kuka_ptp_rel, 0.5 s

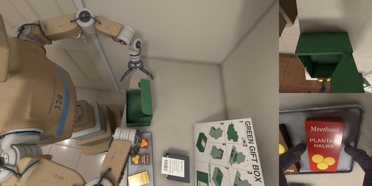R joints 101 39 -124 108 -61 -11 89, 399 -312 862, 16 -6 -99, 37 93 0, 68, tips 0 -43 146, 0 42 146. L joints 97 4 -113 49 -54 43 -45, 492 43 954, -12 -49 -86, 97 -23 0, 126, tips 0 101 126, 0 -102 129. Torso joints 521. Base. Camera 422 -360 1670, 8 40 -91, 96 -28 -4

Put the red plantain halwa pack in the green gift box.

R: PTP_REL {A1 -0.12, A2 -0.05, A3 -0.03, A4 -0.06, A5 0.09, A6 -0.08, A7 -0.01}
R: GRIP(44.2)
R: SET_thumb({thumb_x 0.0, thumb_y 12.4, thumb_z 0.0})
R: SET_index({index_x 0.0, index_y -13.3, index_z 0.0})
L: PTP_REL {A1 0.00, A2 -0.03, A3 -0.04, A4 -0.07, A5 0.01, A6 0.06, A7 -0.01}
